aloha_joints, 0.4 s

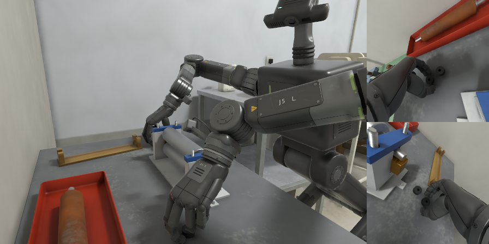R joints 127 65 -124 127 -123 60 -107, 477 -258 17, 0 0 -100, 100 0 0, 37, tips 15 21 124, 23 73 126, 6 73 125, -10 40 66, -21 39 59. L joints 123 43 -123 107 61 -66 93, 573 229 18, 1 0 -100, -94 -34 -1, 36, tips 15 -21 124, 24 -73 126, 7 -72 125, -10 -40 66, -22 -39 59. Torso joints 178. Base. Camera 738 584 340, -39 -88 -27, -92 40 0
[2.143, 0.755, -2.149, 1.866, 1.068, -1.144, 1.625, 0.38, 0.015, -0.021, 0.124, 0.024, -0.073, 0.126, 0.007, -0.072, 0.125, -0.010, -0.040, 0.066, -0.022, -0.039, 0.059, 2.212, 1.132, -2.172, 2.221, -2.154, 1.042, -1.866, 0.38, 0.015, 0.021, 0.124, 0.023, 0.073, 0.126, 0.006, 0.073, 0.125, -0.010, 0.040, 0.066, -0.021, 0.039, 0.059, 0.178, 0.000, 0.000, 0.000]

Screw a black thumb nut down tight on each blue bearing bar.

[2.142, 0.755, -2.149, 1.866, 1.067, -1.144, 1.626, 0.21, 0.015, -0.032, 0.124, 0.024, -0.066, 0.125, 0.007, -0.062, 0.125, -0.010, -0.040, 0.065, -0.021, -0.039, 0.058, 2.212, 1.132, -2.173, 2.221, -2.155, 1.042, -1.865, 0.22, 0.015, 0.031, 0.124, 0.023, 0.066, 0.125, 0.006, 0.063, 0.125, -0.010, 0.040, 0.066, -0.021, 0.039, 0.059, 0.178, 0.000, 0.000, 0.000]
